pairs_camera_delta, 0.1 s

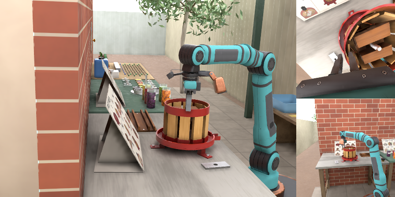R 170 38 1506, -3 97 25, 5 -25 97, 18. Camera 594, 4 -97 -23

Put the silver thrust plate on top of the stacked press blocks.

position x=+15 y=-19 z=-19 rotation rx=-0.1 ry=-2.2 rz=-0.5
